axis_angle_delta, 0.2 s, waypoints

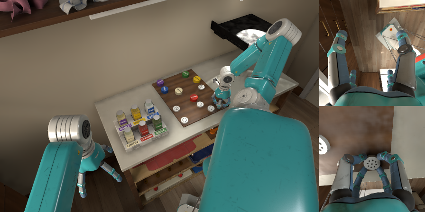R 150 -554 781, -1 0 -100, -100 6 1, 35, tips 0 -24 124, 24 0 124, 0 25 124, -25 0 123. L 444 126 1088, 0 0 -100, 0 -100 0, 126, tips 0 73 123, 73 0 123, 0 -73 123, -73 0 123. Base. Camera 153 285 1659, 28 -60 -75, -93 -36 -5

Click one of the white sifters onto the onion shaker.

right position: 0.0 0.0 -0.1; rotation: 0.08 -0.03 -1.00 0.7; gripper: 1.8; thumb: 0.0 1.3 -0.6; index: -1.9 0.0 -0.9; middle: 0.0 -2.0 -1.0; ring: 1.9 0.0 -0.9
left position: 0.0 0.0 0.0; rotation: 0.67 -0.68 -0.31 0.1
base: 0.1 0.0 0.0
